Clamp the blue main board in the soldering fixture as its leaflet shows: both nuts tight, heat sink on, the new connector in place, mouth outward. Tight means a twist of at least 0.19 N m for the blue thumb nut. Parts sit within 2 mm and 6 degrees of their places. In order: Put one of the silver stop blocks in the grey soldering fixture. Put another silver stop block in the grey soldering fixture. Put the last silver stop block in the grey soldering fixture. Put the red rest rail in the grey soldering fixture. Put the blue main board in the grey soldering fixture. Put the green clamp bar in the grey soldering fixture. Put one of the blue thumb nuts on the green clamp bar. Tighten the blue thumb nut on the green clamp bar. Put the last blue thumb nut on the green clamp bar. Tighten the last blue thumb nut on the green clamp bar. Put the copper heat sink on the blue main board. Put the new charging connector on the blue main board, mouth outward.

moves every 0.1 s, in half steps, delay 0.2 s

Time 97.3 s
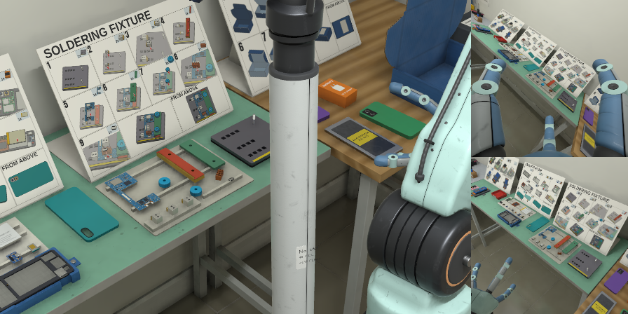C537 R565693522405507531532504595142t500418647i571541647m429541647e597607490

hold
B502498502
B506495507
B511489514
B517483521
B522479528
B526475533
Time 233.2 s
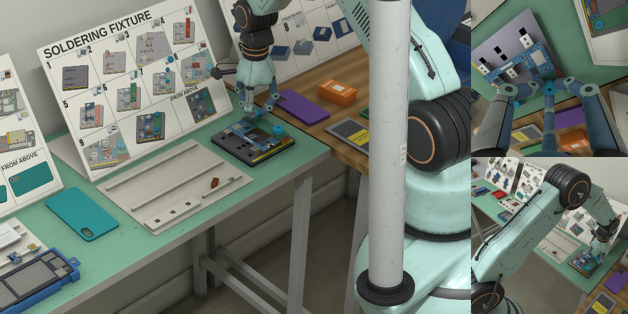C537 R510751632501600500557499582019t500482646i516509646m485508646e542629577

R500502500500618500500
R500502500500616498500
R500502500500616498500
R498502500500616500500
R500500500502618500500
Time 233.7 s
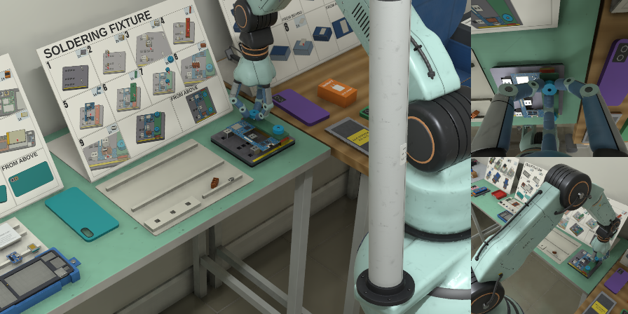C537 R510751632501600499600499496019t500482646i515509645m484508646e542629577

R500500500502610500500
R498502500500568500500
Ri491495496m509495496
R500500500500504500500
hold
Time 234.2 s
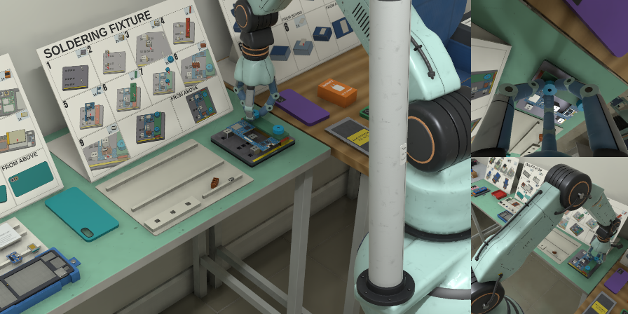C537 R510751632500600499571500429019t500483646i515510645m484508646e542629577

Rt500507498i492495497m507495497
Rt500504498i496497498m504497498
Rt500501499i498499499m501499499
R500502500t500499500i501501500m499500500
Rt500498500i502501500m498501500
Rt500498500
hold
R500500500500492500500m499501500
R500500500500450500500t500499500m499501500
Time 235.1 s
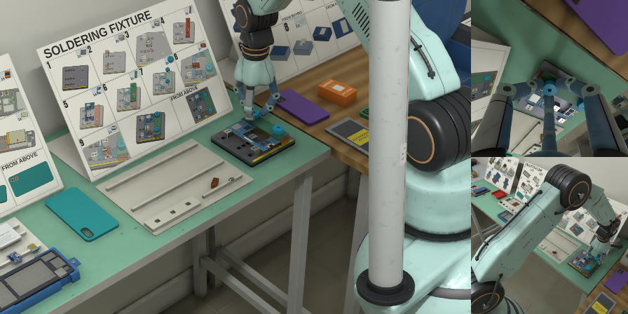C537 R510751632500600500570500429024t500480646i518511646m482509646e542629577

R500500502502406500500i501500500m499501500
R500500502502386500500t500498500m499501500
R500500500500384500500t500499501i501501501
R500500500498384500500t500499501
R500500500498384500500
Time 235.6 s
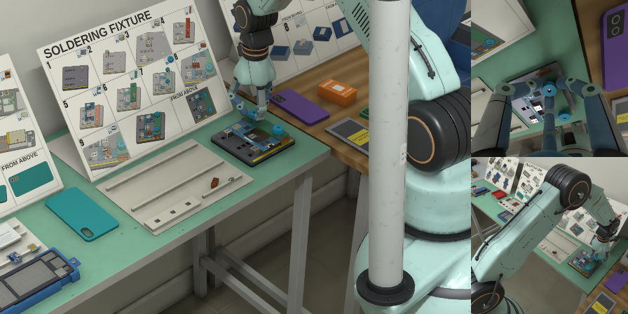C537 R510751632500600500600500502027t500478646i519511646m481511646e542629577

R500500500500384500500
R500500500500384500500
R500500500498386500500
R500500500498384500500
R500500500500384502500
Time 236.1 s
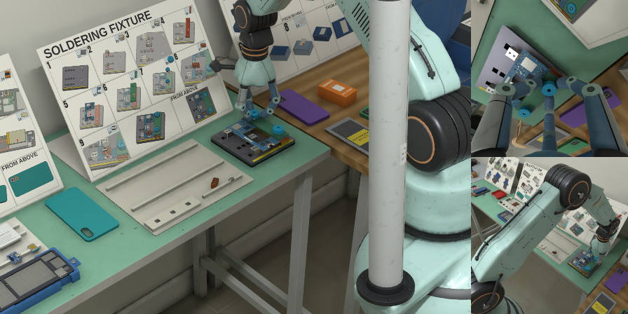C537 R510751632501600500543500590028t500478647i519512647m481511646e542629577

R500500500500386502500
R502500500500382500500
R500500500500382500500
R500500500500382500500
R500500500500386500500
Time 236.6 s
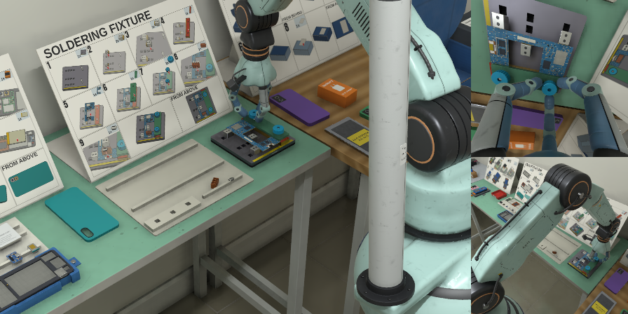C537 R510751632500600500438500578028t500478647i519512647m481511646e542629577

R500500500500384498500
R500500500500386498500
R500500500498384500500
R500500500498382500500
R500500500500384500500
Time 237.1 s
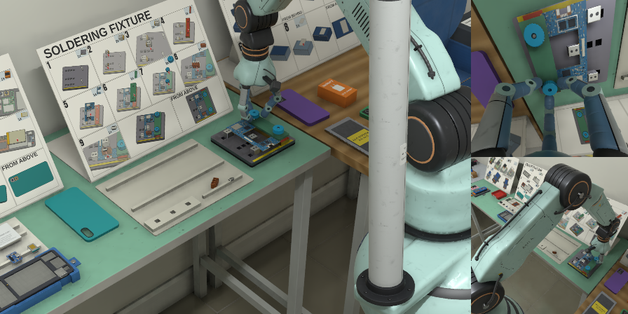C537 R510751632500600500402500480028t500478647i519512647m481511646e542629577

R500500500500386500500
R500500500500384500500
R500500500500382500500
R500500500500384500500
R500500500500392500500t500505500i495497500m504498500
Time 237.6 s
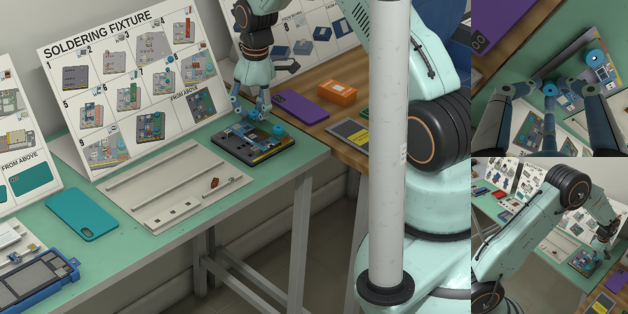C537 R510751632500600500474500403028t500478647i519512647m481511646e542629577

R500500500500434500500
R500500500500476500500t500506500i495497500m504498500
Rt500506500i499499499m500501500
Rt500503499i496497498m504498499
Rt500505497i491494495m508496496
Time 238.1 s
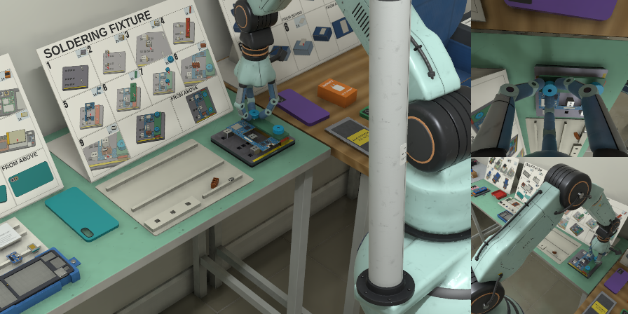C537 R510751632500600500526500404021t500483648i516510647m482510647e542629577

Rt500508495i487492493m513493493
Rm512493494
Rm511494495
Ri489493494
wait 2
R500500500500550500500
R500500500500598500500
R500500500500614500500
R500500500500616500500
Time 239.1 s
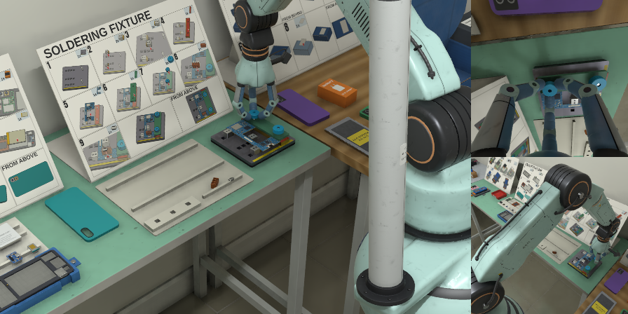C537 R510751632500600500490500400019t500483646i515509647m484509646e542629577

R500500500500616500500
R500500500500618500500i487495494
R500500500500618500500
R500500500500616500500
R498500500500614500500
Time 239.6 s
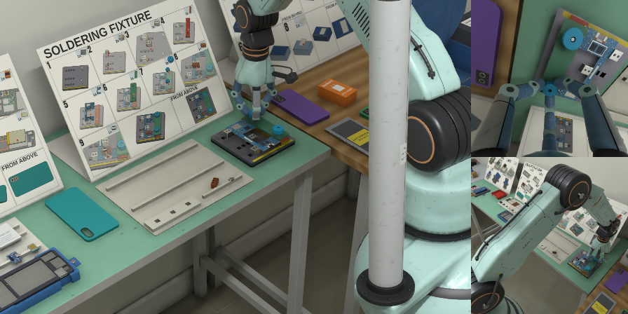C537 R510751632500600500406500465019t500483646i515509647m485509646e542629577

R498500502500614500500
R500500502500618498500
R500500502500618498500
R500500502502618500500
R500500500502616500500
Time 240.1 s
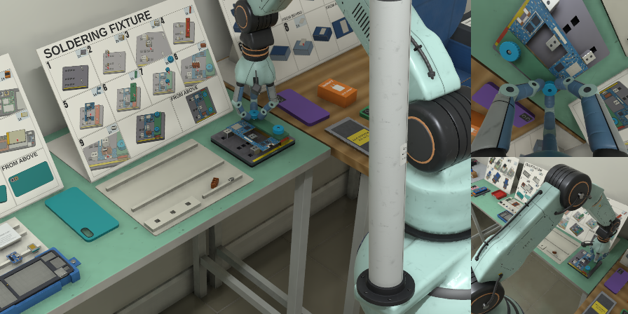C537 R510751632501600500426501567019t500483646i516509647m485509646e542630578

R500500500500616500500
R500500502500616500500
R500500502500618500500
R500500502502616500500
R500500500502618500500t500509496i488496495m509493495
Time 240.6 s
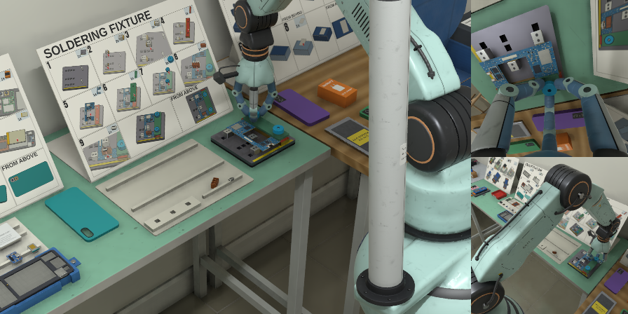C537 R510751632500600500527500596019t500482646i515508646m484509646e542630578

R500500500500616500500
R500500500500614500500
R502500500500616500500
R500500500500616500500
R500500500500614500500
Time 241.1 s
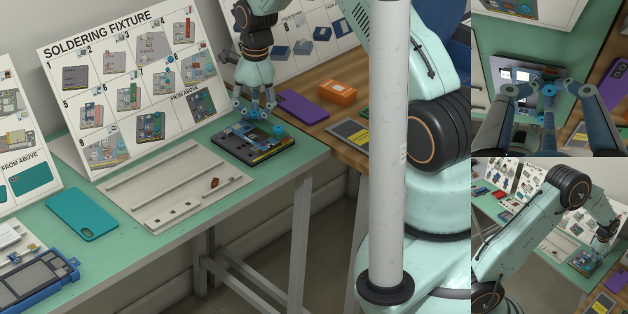C537 R510751632500600500598500518019t500482646i515509647m484508646e542629578

R500500500500614498500
R500500500500608498500m511494495
R500500500502568500500
R500498500502524500500
R500500500500504500500
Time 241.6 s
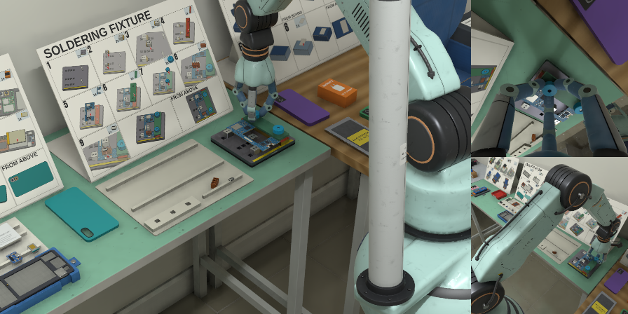C537 R510751632500600500572500431019t500483646i515509647m484509646e542629577

R500500500
Rt500507497i491496496m508495496
Rt500502499i497499499m503498499
Rt500499500i501501500m499501500
Rt500497500i503502500m497502500
Rt500496500i503502500m497502500
hold
Ri502501500
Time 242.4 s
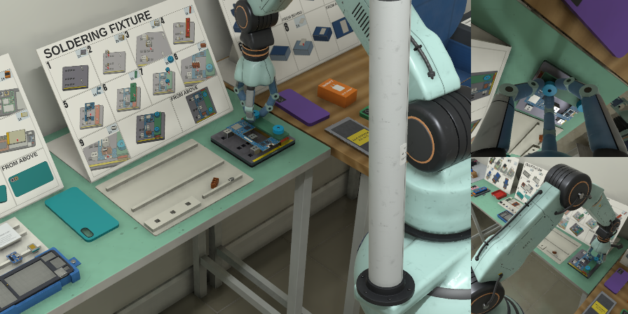C537 R510751632500600500571500430024t500481647i517511647m482510647e542629577

hold
R500500500500492500500
R500500500500452500500
R500500500500408500500
R500500500500388500500
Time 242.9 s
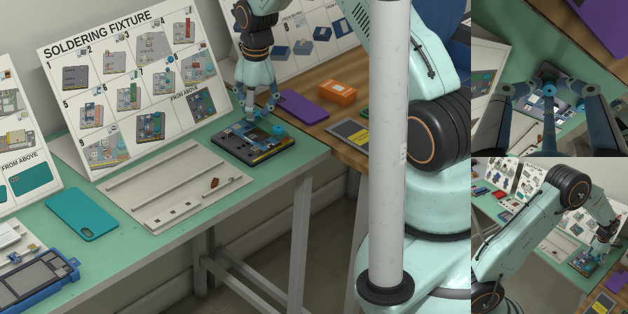C537 R510751632500600500581500442028t500478647i519512647m480511647e542629577

R500500500500382500500i500499500
R500500500500382500500
R500500500498384500500
R500500500498384500500
R500500500500384500500
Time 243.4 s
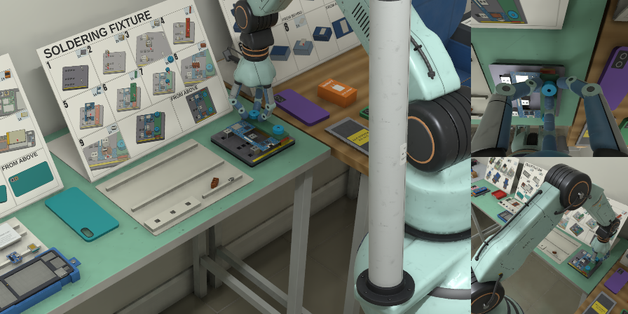C537 R510751632500600500589500545028t500478647i519511647m480511647e542629577

R500500500500384500500
R500500500500386500500
R500500500498384500500
R500500500498384500500
R500500500500384500500
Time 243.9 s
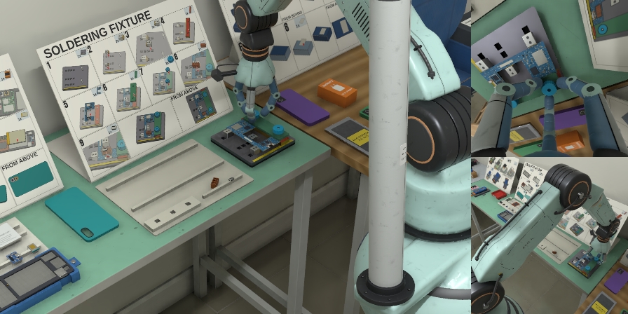C537 R510751632500600500499500600028t500478647i519511647m480511647e542629577

R500500500500386500500
R500500500498384500500
R500500500498382500500
R500500500500384500500
R500500500500384500500
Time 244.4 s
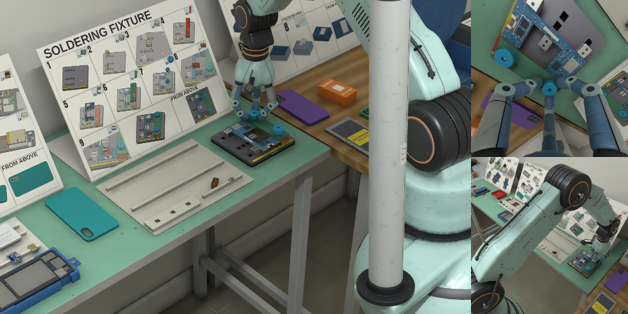C537 R510751632500600500410500544028t500478647i519511647m480511647e542629577

R500500500500386500500
R500500500500384500500
R500500500500386500500
R500500500498384500500
R500500500498382500500
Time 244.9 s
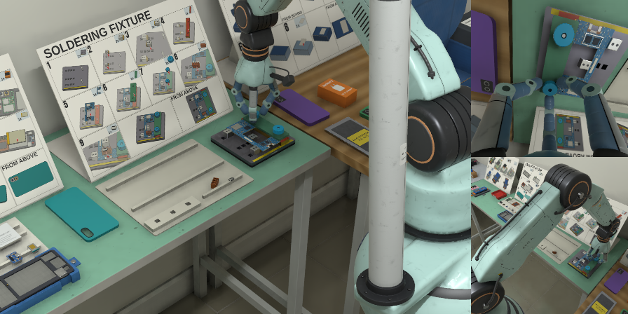C537 R510751632500600500420500440028t500478647i519511647m480511647e542629577

R500500500500384500500
R500500500500384500500
R500500500500390500500t500505500i495497500m505498500
R500500500500432500500
R500500500500476500500t500505500i495497500m505497500
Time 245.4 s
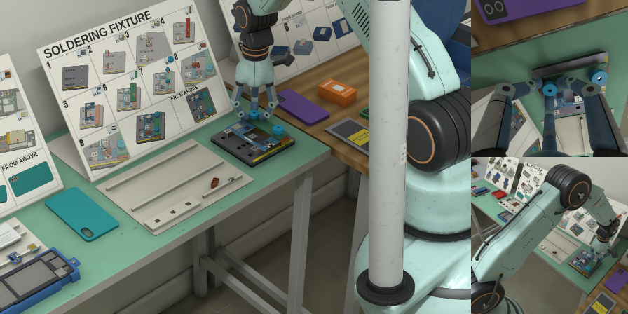C537 R510751632501600500516500401027t500479647i518511647m481511647e542630577

Ri499499499m501499499
Rt500503498i495497497m505497497
Rt500506497i490494495m510495495
Rt500509496i487493494m513493494
Ri488493494m512494494
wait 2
R500500500500550500500
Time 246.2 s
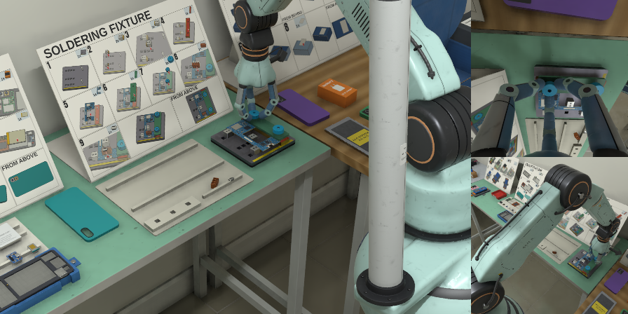C537 R510751632501600500526500403019t500483646i515509647m484509646e542630577

R500500500500598500500
R500500500500616500500
R500500500502614500500
R500500500502616500500
R500500500500618500500
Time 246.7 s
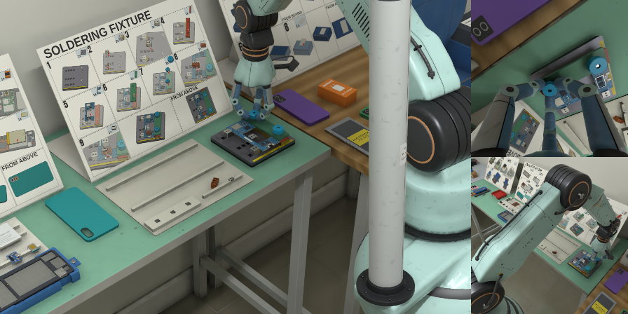C537 R510751632500600500449500414019t500483646i516508647m485510646e542629577

R500500500500618500500i488495494m510493495
R500500500500616500500
R498500500500618500500
R500500502500616500500
R500500502500616500500
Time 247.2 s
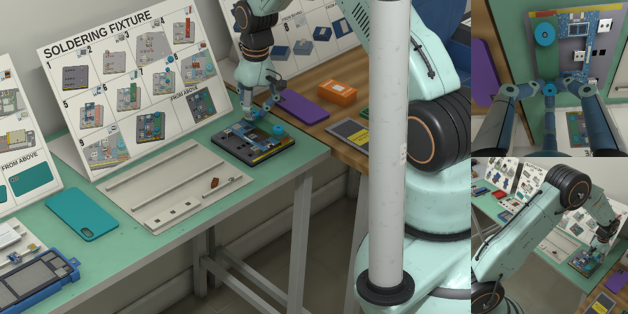C537 R510751632500600500402500518019t500483646i516508647m485509646e542630577

R500500502502618500500
R500500502502616500500
R500500502500616500500i487496494m509493495
R500500502500618500500
R500500502500616500500
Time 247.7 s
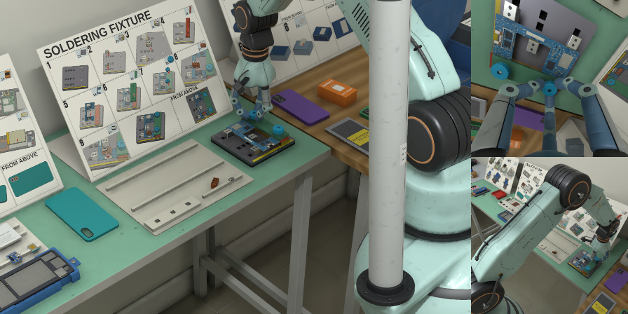C537 R510751632500600500472500596019t500483647i516508647m485509646e542630578

R500500502502618500500
R500500502502616500500
R500498500500614500500
R502500500500616500500
R502500500500616500500
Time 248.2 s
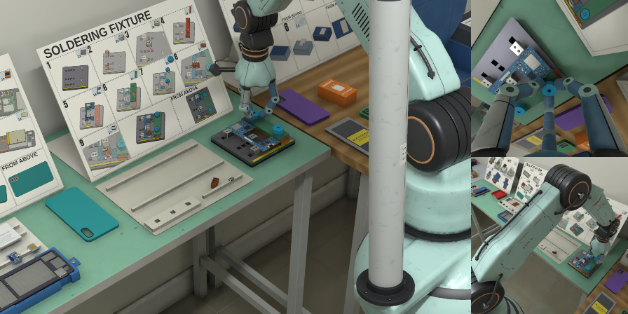C537 R510751632500600500566500575019t500483647i515509646m484509646e542630578

R500498500500614500500
R500500500500616498500
R500500500502614498500
R500500500502616500500
R500500500500608500500t500509496i489494495m510494495
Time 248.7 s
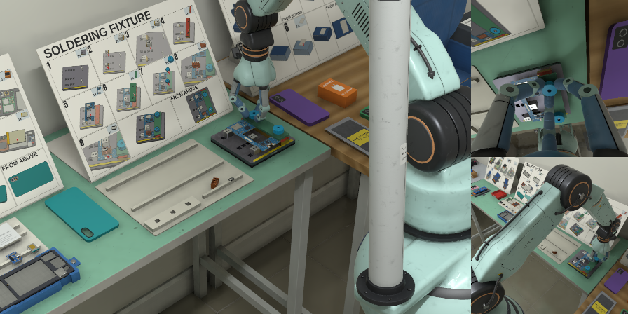C537 R510752632500600500597500475019t500483647i515509646m484509646e542630578

R500500500500568500500
R500500500500524500500
hold
hold
Rt500504498i494497498m505497498
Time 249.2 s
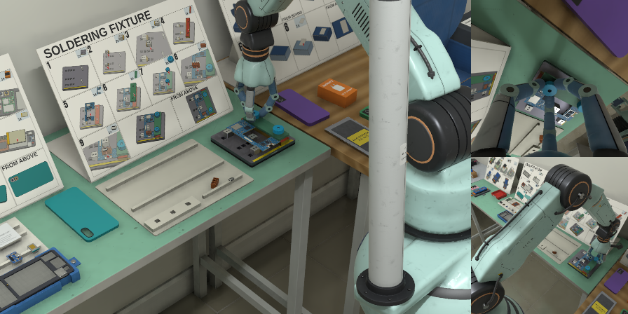C537 R510752632500600500571500430019t500483646i515509647m484509646e542630578

Rt500501500i500500501m501500500
Rt500498500i502501500m498501500
Rt500496500i503502500m497502500
Ri503502499
Rm498501500
Rt500499500m499500500
Rt500499500
R500500500500474500500
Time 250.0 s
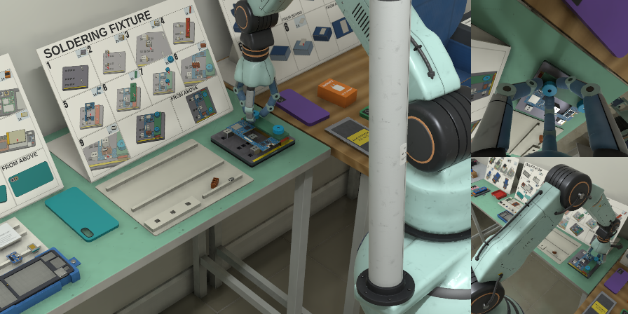C537 R510752632500600500571500430028t500479647i519511647m481511647e542630578

R500500500500426500500
R500500500500394500500
R500500500500386500500
R500500500500386500500
R500498500500382500500
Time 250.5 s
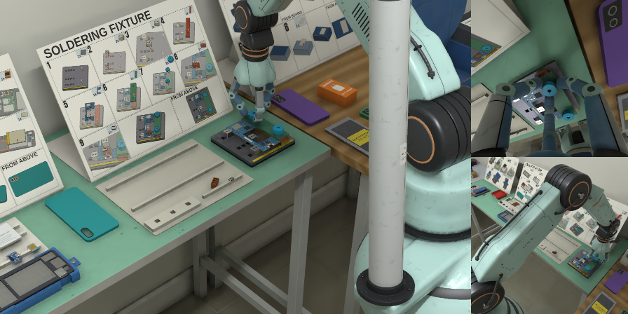C537 R510752632500600500600500491028t500478647i519511647m480511647e542630578

R500498500500384500500
R500500500498384500500
R500502500498386500500
R500502500500384500500
R500500500500384500500
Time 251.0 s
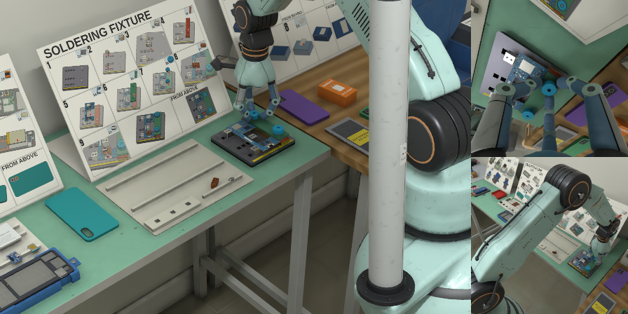C537 R510752632500600500552500585028t500478647i519511647m480511647e542630578

R500498500498384500500
R500500500498386500500
R500500500500384500500
R500500500500382500500
R500500500500384500500
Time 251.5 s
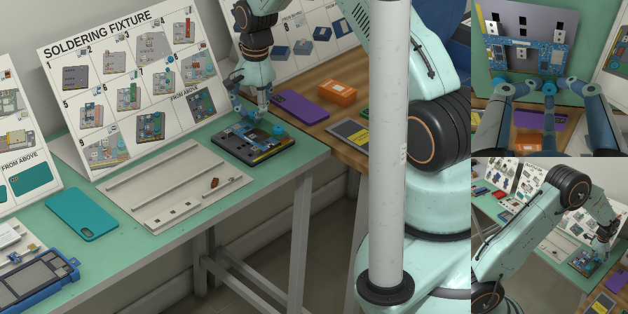C537 R510751632500600500447500585028t500478647i519511647m480511647e542629577

R500500500498384500500
R500500500498386500500
R500500500500384500500
R500500500500384500500
R500500500500384500500
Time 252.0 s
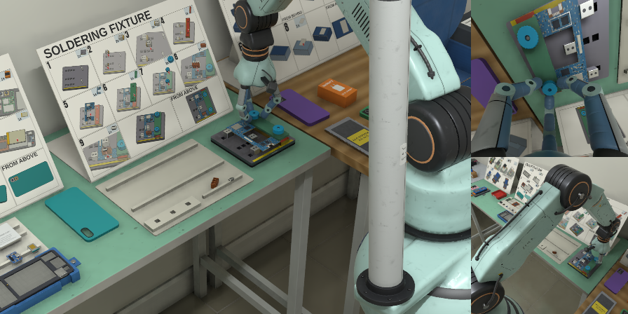C537 R510751632500600500400500490028t500478647i519511647m480511647e542630577

R500500500500386500500
R500500500500384500500
R500500500500384500500
R500500500500382500500
R500500500500384500500
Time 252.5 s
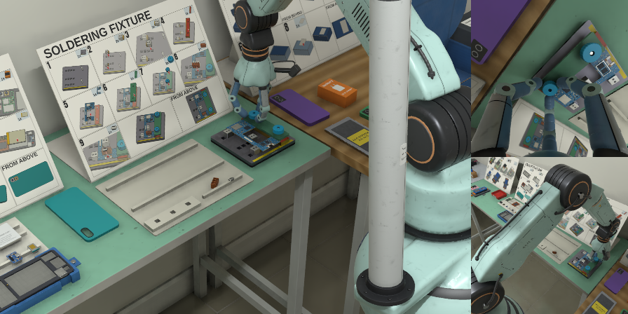C537 R510751632500600500464500407028t500478647i519511647m480511647e542629577

R500500500500410500500t500505500i496498500m505498500
R500500500500456500500
Rt500505500i496498500m505497500
Rt500505500i496497500m501500500
Rt500502499i497498499m504498498
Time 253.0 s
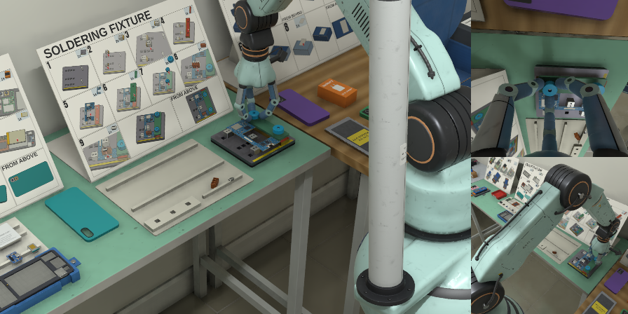C537 R510751632500600501526500404021t500482647i517510647m483510648e542629577

Rt500505497i493496496m508495495
Rt500506496i492495495m510494495
Rt500506497m509495496
Ri493496497
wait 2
R500500500500550500500
R500500500500598500500
R500500500500614500500i491496496m508494496
R500500500500616500500t500507497i490496495m509493495
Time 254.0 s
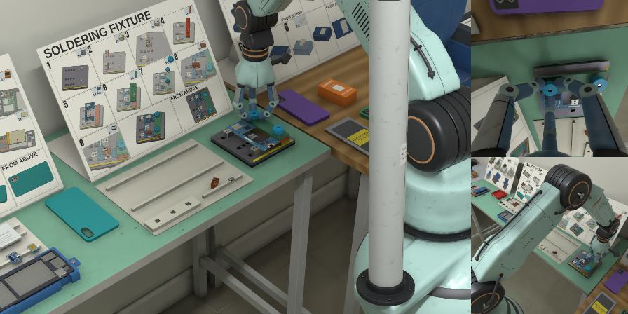C537 R510752632500600500489500401019t500483646i516509647m485510647e542630577

R500500500500616500500i489496495m510493495
R500500500500618500500t500508496i488495494
R500500500500614500500m510493495
R500500500500614500500
R500500500500616500500t500508497i488496495
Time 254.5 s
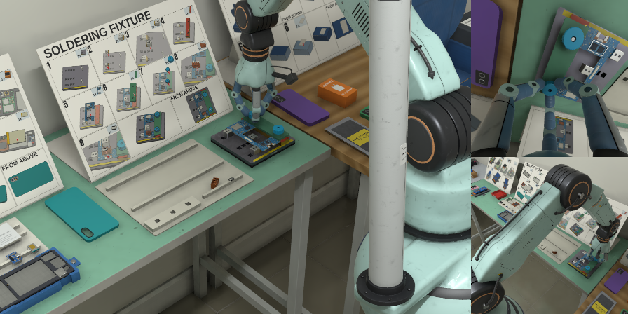C537 R510752632500600500406500465019t500483646i516508646m485509646e542630578

R500500500500618500500
R500500500500616500500
R500500502500616500500
R500500502500616500500
R500500502500618500500
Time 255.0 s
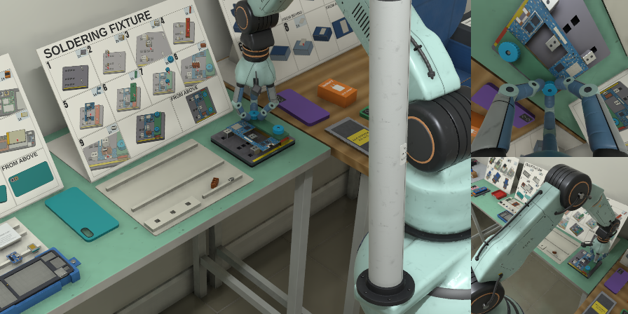C537 R510752632500600500426500567019t500483646i516509646m485509646e542630578

R500500502500616500500
R500500502500616500500
R500500502500618500500
R500500502502618498500
R500500500502616498500
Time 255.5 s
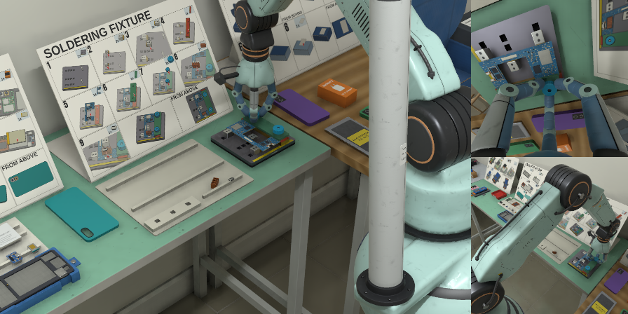C537 R510752632500600500528500596019t500482647i515509646m484509646e542630578

R500500500500614500500
R500500502500616500500
R500500502502616500500
R500500500502616500500
R500500500500614500500
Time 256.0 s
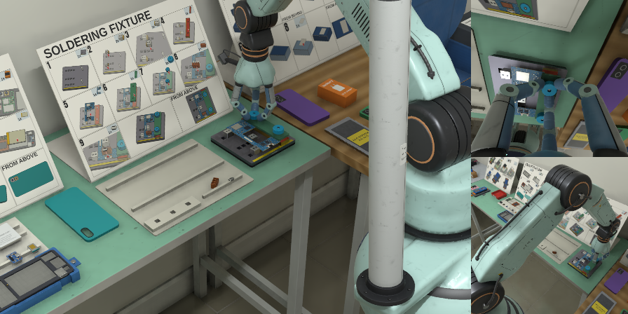C537 R510752632500600500598500517019t500483646i515509646m484509647e542630578

R500500500500616500500
R500500500500608500500
R500500500500566500500i490495495
R500500500500522500500
Rt500507497i492496496m509494496
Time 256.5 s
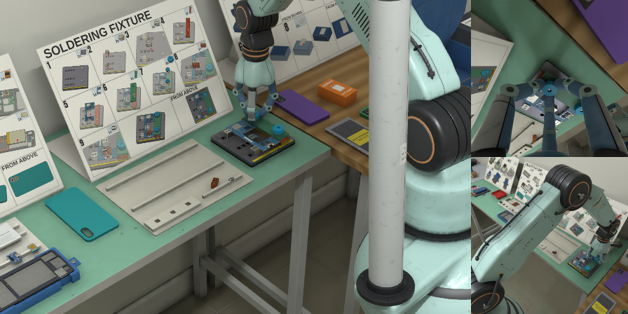C537 R510752632500600500571500430019t500483646i515509646m484509647e542630578

Rt500506497i493497496m507495496
Rt500504498i495497497m505496497
Rt500501499i498499499m502499499
Rt500499500i501500500m499500500
Rt500497500i502502500m497501500
Rt500496500i503502500m497502500
Rt500497500
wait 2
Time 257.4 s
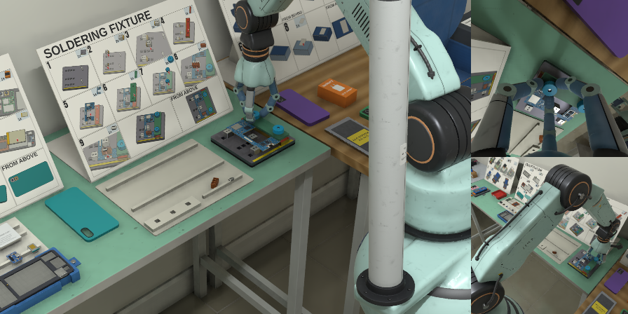C537 R510752632500600500571500430028t500478646i519511646m481511647e542630578

R500500500500492498500
R500500500500452500500
R500500500500408500500
R502500500500388500500
R500500500500386500500
R500500500500386500500
